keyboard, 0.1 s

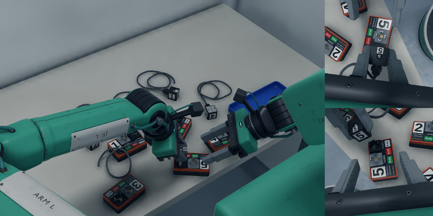R 138 884 796, -80 60 -1, 2 4 100, 66. L 72 866 772, 41 87 26, 2 28 -96, 27. Camera 959, 2 69 73, 100 -3 0

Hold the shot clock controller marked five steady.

R> a1 f1 i1 L> d1 f3 w4 k4 e1 x27
